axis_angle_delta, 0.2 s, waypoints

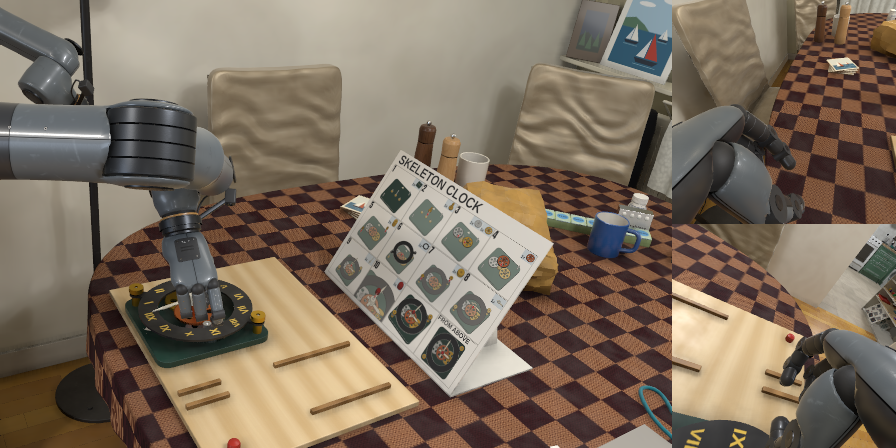R 437 -288 102, 13 -5 -99, -33 -94 0, 18, tips 17 22 108, 26 70 109, 6 44 75, -13 40 66. L 496 167 175, 18 -51 -84, -87 -48 10, 13, tips 16 -26 123, 25 -67 125, 6 -43 74, -13 -40 67. Base. Camera -12 -1092 736, 59 68 -44, 79 -61 11

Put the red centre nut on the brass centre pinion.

right position: -0.9 -2.8 -1.0; rotation: -0.01 0.22 0.98 6.3; gripper: 1.8; index: 0.0 0.0 0.0; middle: 0.0 0.0 0.0; ring: 0.0 0.0 -0.1
left position: 0.0 0.0 0.0; rotation: -0.88 0.47 -0.04 0.6; gripper: 1.4; thumb: 0.0 0.0 0.0; index: -0.1 0.0 0.0; middle: 0.0 0.0 0.0; ring: 0.0 0.0 0.0
base: 0.0 0.0 0.0
